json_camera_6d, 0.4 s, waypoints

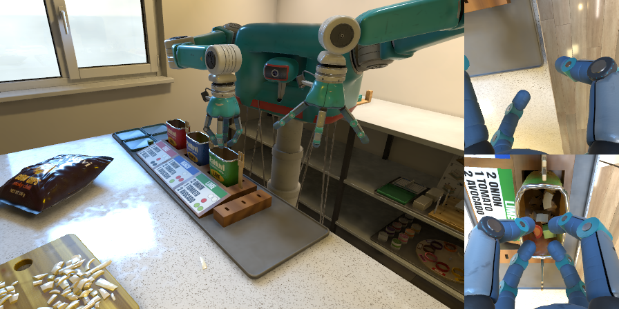R -25 -35 797, -2 91 41, 99 8 -14, 23, tips 0 -18 123, 18 0 123, 0 18 122, -18 0 123. L 191 -38 658, -5 90 44, 33 -40 86, 40, tips 0 26 123, 95 0 110, 0 -26 123, -96 0 109. Base. Camera 449, 2 -91 -42
{"right": {"position": [-0.025, -0.035, 0.797], "rotation": [0.165, -0.405, 0.899, 0.986, 0.082, -0.144], "gripper": 0.023, "thumb": [0.000, -0.018, 0.123], "index": [0.018, 0.000, 0.123], "middle": [0.000, 0.018, 0.122], "ring": [-0.018, 0.000, 0.123]}, "left": {"position": [0.191, -0.038, 0.658], "rotation": [-0.942, -0.191, 0.275, 0.330, -0.395, 0.857], "gripper": 0.040, "thumb": [0.000, 0.026, 0.123], "index": [0.095, 0.000, 0.110], "middle": [0.000, -0.026, 0.123], "ring": [-0.096, 0.000, 0.109]}, "base": [0.000, 0.000, 0.000]}

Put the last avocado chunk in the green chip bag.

{"right": {"position": [-0.139, -0.074, 0.847], "rotation": [0.165, -0.387, 0.907, 0.986, 0.065, -0.152], "gripper": 0.027, "thumb": [0.000, -0.020, 0.124], "index": [0.021, 0.000, 0.123], "middle": [0.000, 0.020, 0.123], "ring": [-0.021, 0.000, 0.123]}, "left": {"position": [0.191, -0.039, 0.658], "rotation": [-0.942, -0.190, 0.275, 0.330, -0.396, 0.857], "gripper": 0.040, "thumb": [0.000, 0.027, 0.123], "index": [0.097, 0.000, 0.108], "middle": [0.000, -0.027, 0.123], "ring": [-0.096, 0.000, 0.109]}, "base": [0.000, 0.000, 0.000]}
